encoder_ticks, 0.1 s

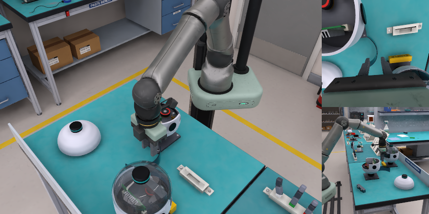R joints 28 32 -11 85 7 64 12, 504 -329 118, 0 0 -100, 79 61 0, 32. Torso joints 432. Base. Camera 1065 -337 799, -74 6 -67, 8 100 0
2362,2408,1920,3016,2123,2776,2190,32,432,0,0,2048

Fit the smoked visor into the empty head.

2349,2437,1906,3018,2139,2749,2265,32,432,0,0,2048
